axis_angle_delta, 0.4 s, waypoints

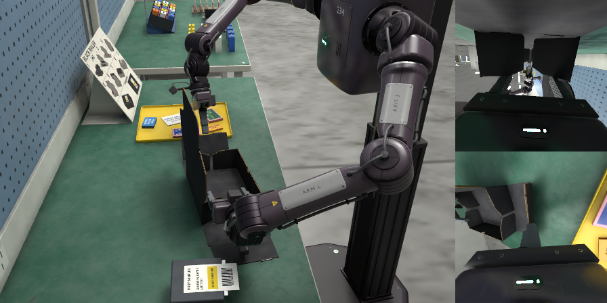R 445 -222 85, 0 51 -86, 1 -86 -51, 0. L 456 133 81, -1 -97 -22, 100 -2 3, 80. Base. Camera 674 1089 806, -19 -83 -52, -97 23 -1

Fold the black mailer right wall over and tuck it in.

right position: 0.1 -4.5 -2.7; rotation: 1.00 0.04 0.01 7.0
left position: -0.3 0.0 -1.0; rotation: 0.55 0.83 0.00 2.2; gripper: 8.0
base: 0.0 0.0 0.0
